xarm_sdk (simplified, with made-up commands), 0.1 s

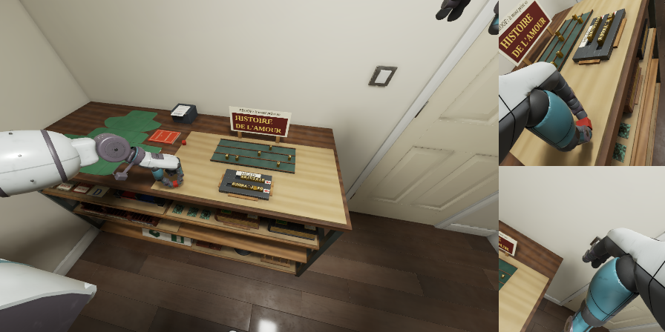R 630 -289 583, 0 0 -100, 100 0 0, 119, tips 21 -14 152, 30 130 154, 6 130 155. L 519 406 55, -1 0 -100, -67 74 0, 2, tips 21 -41 153, 24 -73 155, 9 -54 85. Base. Head 12 47. Camera 152 16 627, 66 14 -74, 20 -98 0
right.set_servo_cartesian([630.5, -289.0, 583.2, 180.0, -0.1, 90.1])
right.set_gripper_position(850)
right.move_thumb(21.3, -13.6, 151.9)
right.move_index(30.0, 129.6, 153.6)
right.move_middle(5.7, 130.3, 154.5)
left.set_servo_cartesian([519.2, 405.9, 55.3, 179.8, -0.4, -137.8])
left.set_gripper_position(16)
left.move_thumb(20.9, -40.9, 153.1)
left.move_index(24.2, -72.8, 155.4)
left.move_middle(8.9, -54.3, 84.8)
base.move(0.0, 0.0, 0.0)
head.move(11.7, 47.3)

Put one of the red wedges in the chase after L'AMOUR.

right.set_servo_cartesian([630.3, -289.0, 583.0, 180.0, -0.1, 90.1])
left.set_servo_cartesian([521.8, 398.2, 74.3, 179.8, -0.4, -136.3])
left.set_gripper_position(0)
left.move_thumb(22.2, -52.4, 149.7)
left.move_index(26.2, -60.8, 151.4)
left.move_middle(8.9, -54.3, 80.8)
base.move(0.1, 0.0, 0.0)
